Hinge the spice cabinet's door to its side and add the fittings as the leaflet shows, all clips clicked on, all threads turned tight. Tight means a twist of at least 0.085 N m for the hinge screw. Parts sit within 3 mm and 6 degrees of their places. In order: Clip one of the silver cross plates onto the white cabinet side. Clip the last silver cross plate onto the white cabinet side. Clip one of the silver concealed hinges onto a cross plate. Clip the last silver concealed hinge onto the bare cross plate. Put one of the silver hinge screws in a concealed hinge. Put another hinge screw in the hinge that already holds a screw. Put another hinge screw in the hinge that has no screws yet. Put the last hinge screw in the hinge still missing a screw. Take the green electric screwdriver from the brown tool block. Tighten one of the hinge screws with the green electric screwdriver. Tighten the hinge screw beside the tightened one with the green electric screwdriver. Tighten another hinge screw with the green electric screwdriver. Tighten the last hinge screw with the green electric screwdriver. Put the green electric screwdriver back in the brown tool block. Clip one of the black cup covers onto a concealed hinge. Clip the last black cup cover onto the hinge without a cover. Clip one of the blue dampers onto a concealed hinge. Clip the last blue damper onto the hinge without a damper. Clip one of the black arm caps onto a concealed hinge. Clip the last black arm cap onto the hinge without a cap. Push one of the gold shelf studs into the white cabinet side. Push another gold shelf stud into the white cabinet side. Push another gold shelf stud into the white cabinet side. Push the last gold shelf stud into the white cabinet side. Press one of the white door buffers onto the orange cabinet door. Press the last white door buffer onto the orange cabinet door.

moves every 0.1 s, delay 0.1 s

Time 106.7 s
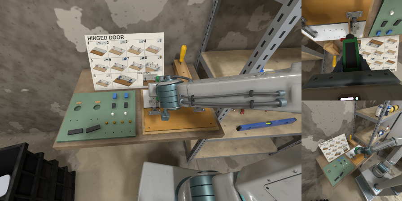C550 R508602356493564577400500491042e575523266

R500509501
R500509501
hold
R500509502
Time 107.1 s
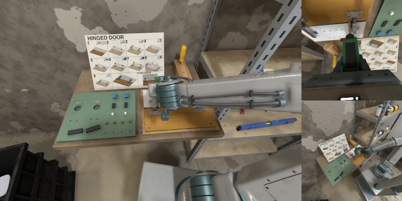C550 R508603356493564577400500491042e575523266

hold
hold
R500509501
hold
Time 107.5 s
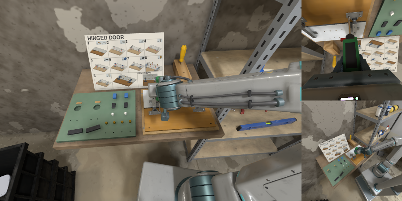C550 R508603356493564576400501491042e574523266

hold
hold
R501508501
R501508501
